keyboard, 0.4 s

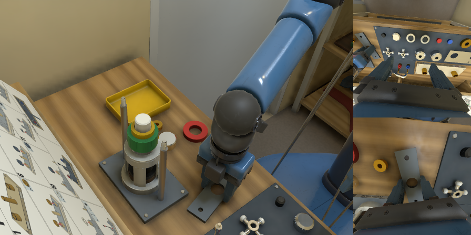R 129 689 447, 0 100 0, 80 0 -60, 43. L 337 518 306, -23 96 -15, 54 0 -84, 94. Base. Camera 703, 5 73 68, 100 -6 0

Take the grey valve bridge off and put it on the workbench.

R> z17
